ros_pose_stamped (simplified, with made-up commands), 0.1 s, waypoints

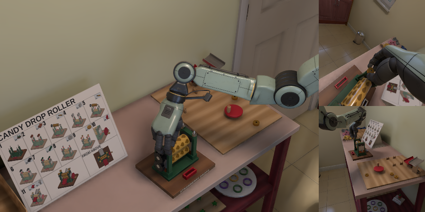R 551 442 171, 0 0 -100, -19 98 0, 16, tips 19 40 148, 31 75 149, 7 74 149, -13 50 68. Base. Camera -197 1321 1358, 51 -56 -66, -74 -67 0
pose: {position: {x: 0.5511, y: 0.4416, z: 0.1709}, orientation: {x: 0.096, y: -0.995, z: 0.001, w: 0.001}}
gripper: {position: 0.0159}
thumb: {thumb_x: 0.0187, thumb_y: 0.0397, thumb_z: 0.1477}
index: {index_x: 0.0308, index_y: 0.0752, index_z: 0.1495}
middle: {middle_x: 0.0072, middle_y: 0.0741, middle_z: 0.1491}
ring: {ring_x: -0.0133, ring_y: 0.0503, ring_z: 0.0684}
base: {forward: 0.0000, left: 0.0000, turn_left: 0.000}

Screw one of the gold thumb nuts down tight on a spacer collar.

pose: {position: {x: 0.5499, y: 0.4417, z: 0.1709}, orientation: {x: 0.012, y: -1.000, z: 0.000, w: 0.001}}
gripper: {position: 0.0007}
thumb: {thumb_x: 0.0227, thumb_y: 0.0691, thumb_z: 0.1362}
index: {index_x: 0.0283, index_y: 0.0592, index_z: 0.1440}
middle: {middle_x: 0.0072, middle_y: 0.0596, middle_z: 0.1426}
ring: {ring_x: -0.0138, ring_y: 0.0515, ring_z: 0.0675}
base: {forward: 0.0005, left: 0.0000, turn_left: 0.000}
